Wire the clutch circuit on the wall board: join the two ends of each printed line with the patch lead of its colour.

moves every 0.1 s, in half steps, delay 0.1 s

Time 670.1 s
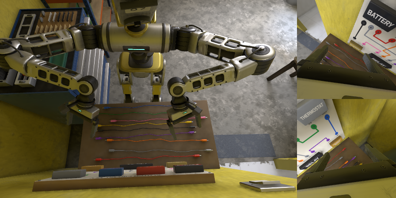C568 R426659278468571437411500545110e377605336 L541659275529571436409500458110e593605329

R501502502 L501502502
R504512505500504500500 L507512502500494500500
R507524509500510500500 L516528505500488500500
R515544516501520502500 L530550509502480499500
R521562524501526502500 L542570518502472499500
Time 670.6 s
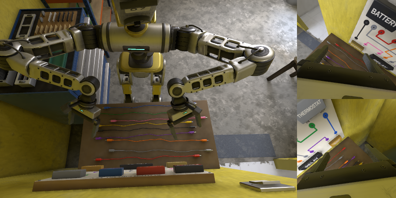C568 R427662279466571438413500549110e379605333 L542662276532571437411500454110e593606329

R526574530501530502500 L551580524500466497500
R526578533500532500500 L553584529502464499500
R525578536500534500500 L555582535500464500500
R525578539500534500496 L559582543498464501496
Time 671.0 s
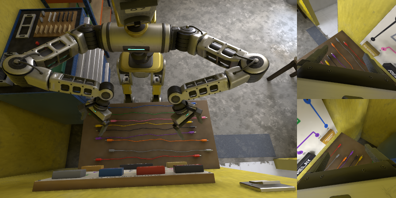C568 R432679286451571449427499569110e395613317 L554681282549571449427501432110e593617325

R525580539500534500500e571542455 L558580549498464501500e512540503
R525580539500532500460e575536462 L558578551500464500460
R527576538499532498460e568548470 L559574553500464500460
R528576539499534498460 L559574556500464500460
